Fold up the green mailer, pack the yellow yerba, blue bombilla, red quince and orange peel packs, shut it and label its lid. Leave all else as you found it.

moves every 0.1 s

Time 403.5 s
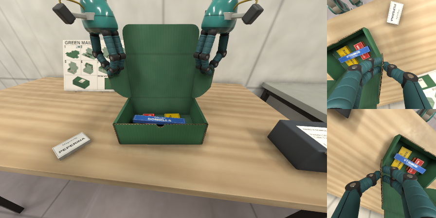C533 R534520334500600505411502455000t500492645i512508646m488508646e591470284 L463519333499600504410498543000t500509645i512494646m488493647e406468283 E500533

R487500494500527502500 L514500496502474498500
R486500496501527502500t500510496m500495498 L514500497502473498500e506498503
R485500498501526502500 L514500498501473498500
R486500497501524502500 L513500498501476499500
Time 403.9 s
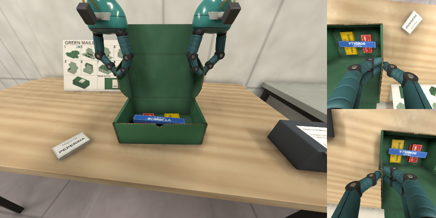C533 R528520333500600506400500493000t500492645i512508646m488507646e588472285 L469519332500600506400500504000t500509645i512494646m488493647e409468284 E500533

R491502493504515501500 L508502494505485499500
R496505489508505500500 L502504489509494500500
R499508485513501500500e519503491 L499508485513499500500
R500512483517500501500e522505489 L500511484517500500500
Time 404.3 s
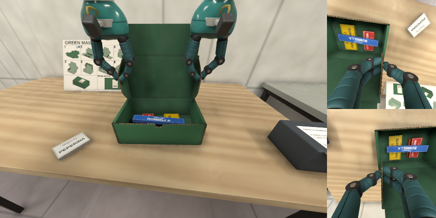C533 R527523328500598522400500503000t500492645i512508646m488508646e592473284 L470522328499598522400500495000t500509645i512494646m488493647e405469282 E500533

R500514482518500501500 L501513483518500500500
R501516482517500500500 L501514483518501500500
R501517485518500500500 L500514486518501500500
R500519487518500500500 L500516487518500500500
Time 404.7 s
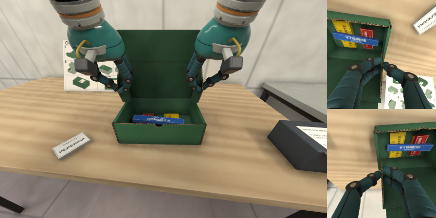C533 R527528321499588548400498502000t500493645i512508646m488508646e600477279 L470528321499588547400502496000t500509645i512494646m488493647e398473278 E500533

R500520488518500500500 L501517487518500500500
R501521489518500500500 L501517488519500501500i500505498m500508496
R501522491518500500500 L501517490519500501500
R501522493518500500500 L501518492519500500500
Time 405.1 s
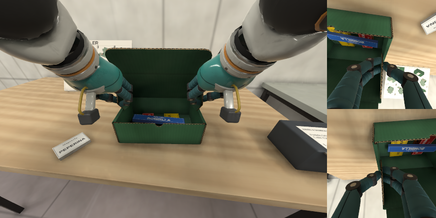C533 R527536317499572570400497501000t500493645i512508646m488508646e602486276 L470536317499572570400502496000t500509645i512494646m488494646e397482276 E500533

R501523494519500500500 L501519493519500500500
R500522494518500500500 L500518493518500500500
R500514496511500500500 L501510495511500500500
R500506499
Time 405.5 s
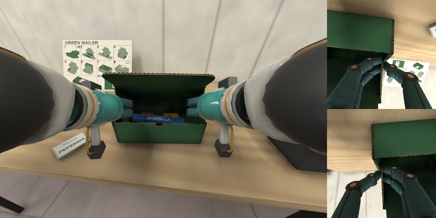C533 R527541315498556583400496500000t500493645i512508646m488508646e601497272 L470542314499556583400503496000t500509645i512494646m488494646e398494273 E500533

L500499501
hold
Rt500507496i500495498m500496498 Lt500492497i500504498m500506497
R501504501499501498500t500502499i500498500m500499500 L500500501501500500500t500497499i500501499m500502499
R501505501499501497500t500499500i500501500m500501500 Lt500501500i500499500m500499500
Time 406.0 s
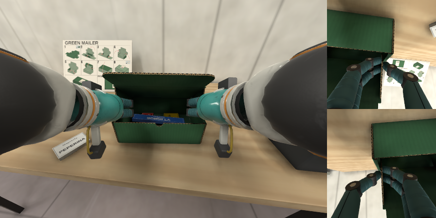C533 R527542315498556583400496501000t500492645i512508646m488508646e601497272 L470542315499556583400503496000t500509646i512493646m488493646e398494273 E500533

Rt500498500i500502500m500502500 Lt500502500i500498500m500498500
R501503501t500497500i500504500m500504500 L500499499t500503500i500497500m500497500
R501498496t500496500i500505500m500504500 L500496495t500504499i500495500m500495500e502496503
R501493491t500489500i500509500m500508500 L500493491t500509499i500490500m500490500
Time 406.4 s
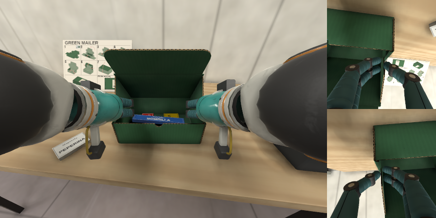C533 R527542314500557582400498501006t500488645i512512646m488512646e600498273 L470541314499556583400503497006t500513646i512490646m488490646e398493273 E500533

R501490489t500491500 L500491489m500491500
R501490489t500494500i500505501m500505500e499496502 L500491488t500505500
R500491489e498496502 L500491488
R500492490e498498501 L500492489
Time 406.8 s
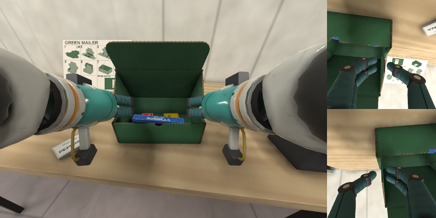C533 R527538309500556583400498501021t500480645i512519647m488518646e600497273 L470537309499556583400503497022t500521645i512482646m488482646e399492274 E500533

R500495494e499500501 L500495494
Re499501501
L500500500
Rm500501500
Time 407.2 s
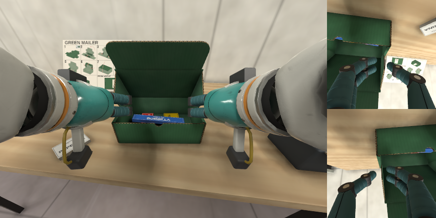C533 R527537307500556583400498501022t500480645i512519647m488518646e600497274 L470535307499556583400503497022t500521645i512482646m488481646e399492274 E500533

R500499499499501501500 L498501500498500501500
R500493496491504506500 L489502500489499504500
R500486492482507512500 L478502501479498506500
R500482491478509514500 L473502500473497507500
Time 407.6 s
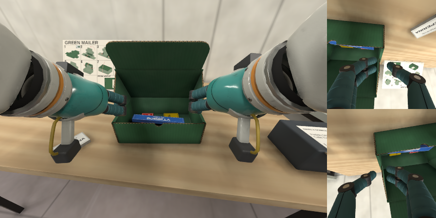C533 R527534305499567574401489508022t500480645i512519647m488519646e602495273 L465536307494568573400497495022t500521645i512482646m488481646e395487273 E500533

R500483491477510514500 L473503501473498506500
R501483491477510514500e510487498 L477503508478502498500
R500483491478510514500e510487497 L480503516484506490500
R494481492479513513500 L483503524490509482500
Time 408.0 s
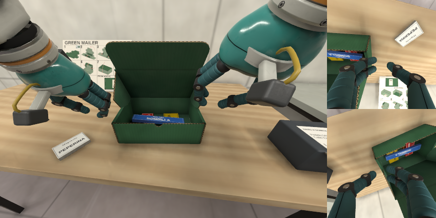C533 R527527301491587549408475528022t500480645i512519647m488519646e605490272 L455538310498588547400498499022t500521645i512482646m488481646e384476266 E500533

R489480493480516511500 L486503529494511477500
R484480494481518509500e484483516 L486503531496512475500
R481479495482520507500e483472519 L486503532497512474500
R482479495483519506500e483473516 L487503531497511475500
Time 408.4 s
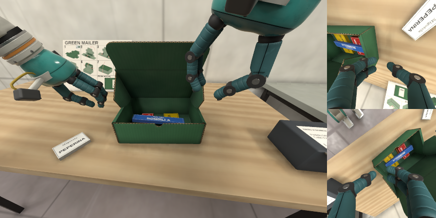C533 R521518298488596526424475559022t500480645i512519647m488519646e599482278 L450539323536585537407533515022t500521645i512482646m488481646e373473254 E500533

R483481495484518506500e484484511 L489502530498510477500e498525493
R483481496484518506500e485489509 L497506532494505480500e511542506
R482480496483519506500e487483508 L508514537486499485500
R482479496483520506500e489483507 L517517540482495489500
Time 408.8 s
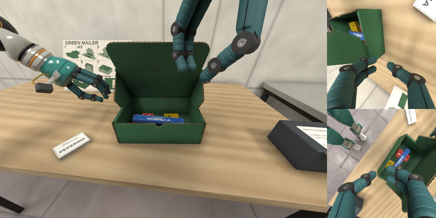C533 R513509295483598505446486583022t500480645i512519647m488519646e593475283 L449542337562574525422561515022t500521645i512482646m488481646e378486258 E500533

R483481496485519506500 L519516538481493491500
R481482497486518505500 L519516534481492493500
R475482500485518501500 L520515530484493495500
R470482503485518499500 L522515526487494496500
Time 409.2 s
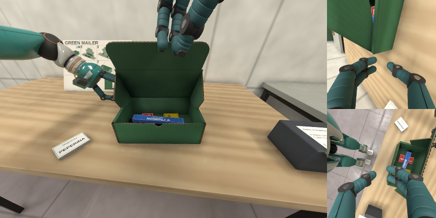C533 R504501294477597489473505596022t500480645i512519647m488519646e585471286 L458548352569571512430570489022t500521645i512482646m488481646e400493274 E500533

R466481504484519497500 L528514515492496497500
R464480504483520497500 L536512503
R463480504484520497500 L530508495500499501500
R464483506485519497500 L519505489
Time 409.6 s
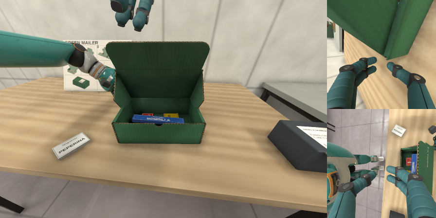C533 R488492295475593472503529596022t500480645i512519647m488519646e568466290 L472553355571570508432571482022t500521645i512482646m488481646e412497279 E500533

R467497518490513498500 L509502488
R471513530496506500500 L503501489
R483515524 L499501493
R494507510 Lt500499500
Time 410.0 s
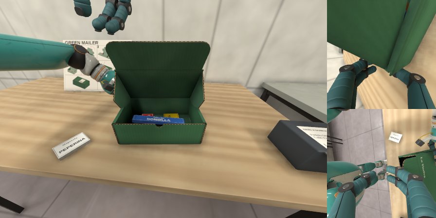C533 R476494304473590466515539591022t500480645i512519647m488519646e555465290 L474554350571570509432571482022t500521645i512482646m488481646e407498276 E500533

hold
hold
hold
Lt500500501i500499501
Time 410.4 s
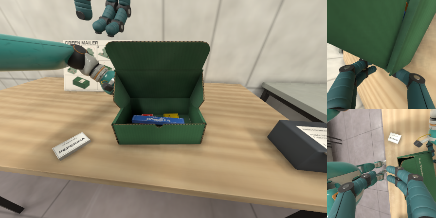C533 R476494304473590467514538591022t500480645i512519647m488519646e555465290 L474554350571570509432571482021t500520645i512482646m488481646e407498276 E500533

R501504499500499500500
R502513495500498500500
R502518492499498500500
R501515493
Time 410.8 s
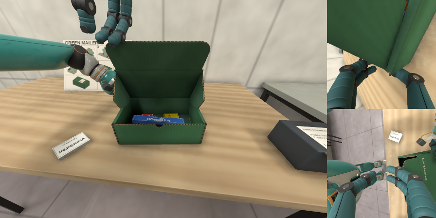C533 R477498303473590466513538592022t500480645i512519647m488519646e556468291 L474554350571570509432571482022t500520646i512480647m488481646e407498276 E500533

R500511495
R500510496
R500510496 Lt500500499
R501510496501500500500
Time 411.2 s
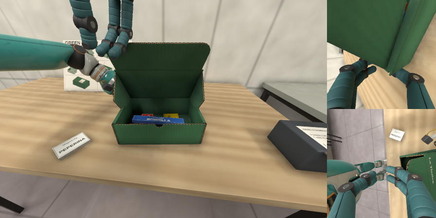C533 R477503300473590466512538591021t500480645i512518647m488518646e557471291 L474554350571570509432571482022t500520646i512480647m488481646e407498277 E500533

R501512495501500500500i500502500m500501501
R501514492502500500500m500502501
R500516490503500500500m500503501
R501516489503500500500i500505501m500504501
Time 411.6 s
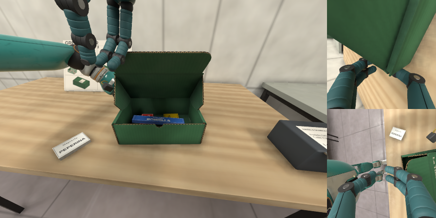C533 R477508296473592470512534593019t500480645i512516646m488516646e560474290 L474554350571570509432571482022t500520645i512480647m488481646e407498277 E500533

R501515488503500500500i500506501
R501514488503500500500m500505501
R501515489503500500500i500506501
R501517492505501500500i500505501e507504499
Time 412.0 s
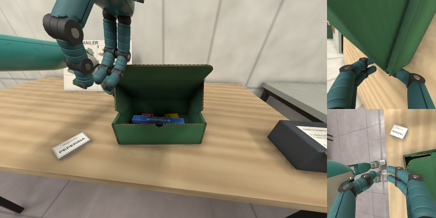C533 R477514291473593475512528595022t500480645i512518646m488520647e563477290 L474554350571570509432571482022t500520645i512480647m488481646e407498277 E500533

R501518495508501500500i500505501
R501518496509500500500
R501520497508500500500 Lt500500501
R500521501508501500500
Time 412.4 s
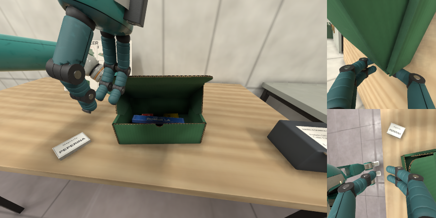C533 R477521288473596488512515598022t500480645i512518646m488520647e566479290 L474554351571570509432571482022t500520645i512480647m488481646e407498277 E500533

R501521505507501500500
R501521507507500500500m500502500 Li500501499
R501522509507500500500i500507502
R500521510506500500500
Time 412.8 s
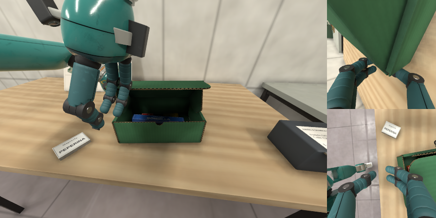C533 R477527289473596500512504599021t500480645i512517646m488519647e567482289 L473554351571570509432571482022t500520646i512480647m488481646e407498277 E500533

R500518511505500500500i500507501 Lt500500499
R500516511504500500500i500506501
R500516512504500500500m500500501 Li500502500
R500516512505500500500m500499500
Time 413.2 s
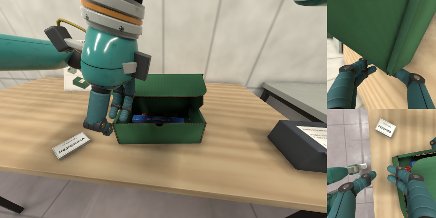C533 R477535293473596509512494599024t500480645i512521647m488521647e567485288 L474554351571570509432571482022t500520645i512481646m488481646e407498277 E500533

R500515513505501500500i500503500m500498499
R500512515506501500500i500502500m500498499
R500508514507500500500i500501500
Ri500501500
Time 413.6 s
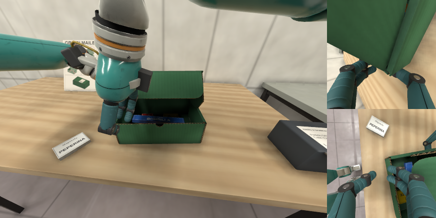C533 R477540298473595517512486598023t500480645i512522647m488519646e567486288 L474554351571570509432571482022t500520645i512481647m488481646e407498277 E500533

R501502502
Ri500500499
R500501501
R500497498t500493500i500508499m500507500
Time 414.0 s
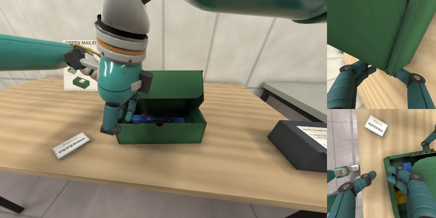C533 R477540299473594519512484598022t500480645i512520646m488519646e567487288 L474554351571570509432571482022t500520645i512481647m488481646e407498277 E500533

R500490489497500500500t500487500i500517500m500513500
R501483482495500500500i500518500 Lt500500501
R501479481495500500500i500514500
R501474484494500500500i500505500
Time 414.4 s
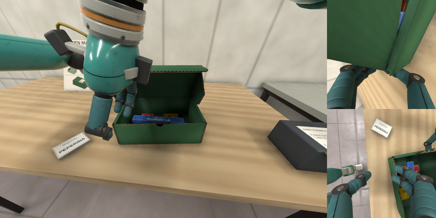C533 R477534293472595515512488599049t500468645i512537646m488531646e567484288 L474554350571570509432571482022t500520646i512482647m488481646e407498276 E500533

R502469489493500500500i500497500e500482504 Li500499500
R503464495493500500500i500494500
R503462500493500499500
R504460506494500499500
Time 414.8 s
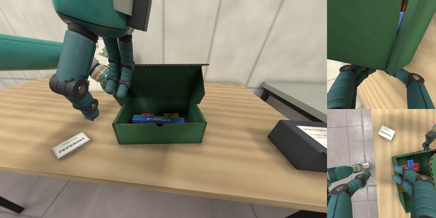C533 R478519290473596505513498599049t500467645i512533646m488532646e567476290 L474554350571570509432571482022t500520646i512481647m488481646e407498277 E500533

R504458515496499498500 Lt500499499
R504462524497498498500
R503474532499497498500
R501488539500495499500
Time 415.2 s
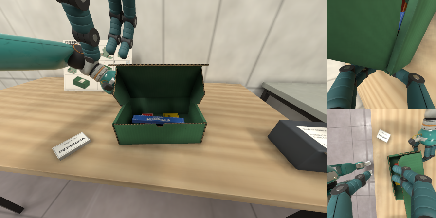C533 R480503300475597500510502599048t500467645i512533646m488532646e566466290 L474554350571570509432571482021t500519645i512481647m488481646e407498277 E500533

R499498544501494500500
R499504548502494500500 Lt500501500
R499506549502494500500
R499505541502495500500
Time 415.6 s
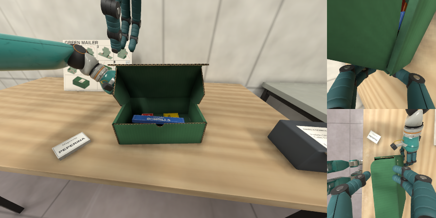C533 R480503320476597499501502600048t500467645i512533646m488532646e560466291 L474554350571570509432571482022t500520645i512481647m488481646e407498277 E500533

R499503522
hold
R500500500
hold
